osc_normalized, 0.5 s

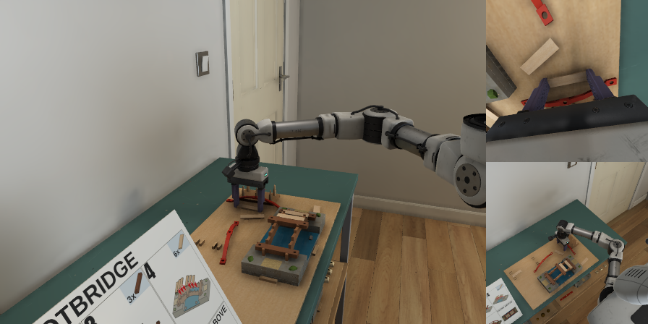R 797 -150 23, 0 0 -100, 100 -5 0, 67. Base. Camera 416 765 529, 37 -86 -35, -92 -39 -3

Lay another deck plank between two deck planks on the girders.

[-0.048, 0.025, 0.113, 0.000, 0.000, 0.000, -0.12, 0.000, 0.000, 0.000]
